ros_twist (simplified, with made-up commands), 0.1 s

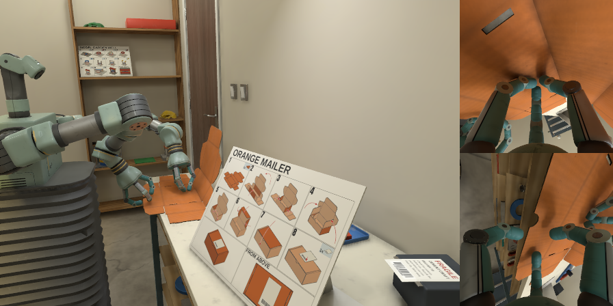R 415 -36 6, 55 0 -83, 81 -21 54, 46, tips 0 -31 133, 27 16 133, -27 16 133. L 563 11 17, 13 -45 -88, 99 6 12, 7, tips 0 14 148, 7 -4 144, -11 -6 146. Base. Camera 408 -1239 451, 26 94 -23, 96 -27 -2

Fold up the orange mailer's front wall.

right_twist: {linear: {x: 0.041, y: -0.003, z: 0.022}, angular: {x: 0.15, y: 0.21, z: 0.00}}
right_gripper: {position: 0.047}
right_thumb: {thumb_x: 0.000, thumb_y: 0.000, thumb_z: 0.000}
right_index: {index_x: 0.000, index_y: 0.000, index_z: 0.000}
right_middle: {middle_x: 0.000, middle_y: 0.000, middle_z: 0.000}
left_twist: {linear: {x: 0.000, y: 0.000, z: 0.000}, angular: {x: 0.00, y: 0.00, z: 0.00}}
left_gripper: {position: 0.029}
left_thumb: {thumb_x: 0.000, thumb_y: 0.000, thumb_z: 0.000}
left_index: {index_x: 0.011, index_y: -0.006, index_z: -0.003}
left_middle: {middle_x: 0.000, middle_y: 0.000, middle_z: 0.000}
cmd_vel: {linear: {x: 0.000, y: 0.000}, angular: {z: 0.00}}
